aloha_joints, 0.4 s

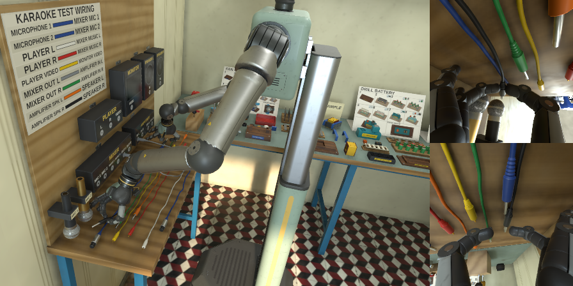R joints 22 15 -44 70 -7 -84 36, 545 -221 24, 15 -42 -90, 98 16 9, 24, tips 0 -22 129, 23 101 131, 0 20 130, -23 102 129. L joints 16 43 -48 81 -19 -65 37, 519 419 24, 32 45 -84, -88 47 -9, 7, tips 0 15 130, 23 -78 145, 0 -10 131, -23 -77 146. Torso joints 935. Base. Camera 12 1140 821, 17 -86 -48, -97 -24 9
[0.286, 0.749, -0.830, 1.415, -0.329, -1.133, 0.647, 0.06, 0.000, 0.015, 0.130, 0.023, -0.078, 0.145, 0.000, -0.010, 0.131, -0.023, -0.077, 0.146, 0.379, 0.269, -0.761, 1.219, -0.120, -1.474, 0.627, 0.19, 0.000, -0.022, 0.129, 0.023, 0.101, 0.131, 0.000, 0.020, 0.130, -0.023, 0.102, 0.129, 0.935, 0.000, 0.000, 0.000]

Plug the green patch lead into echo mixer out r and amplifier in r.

[0.286, 0.750, -0.830, 1.417, -0.329, -1.133, 0.647, 0.00, 0.000, 0.005, 0.124, 0.023, -0.077, 0.145, 0.000, 0.005, 0.122, -0.023, -0.078, 0.146, 0.390, 0.231, -0.684, 1.122, -0.136, -1.383, 0.599, 0.19, 0.000, -0.022, 0.129, 0.023, 0.104, 0.127, 0.000, 0.020, 0.130, -0.023, 0.102, 0.130, 0.935, 0.000, 0.000, 0.000]
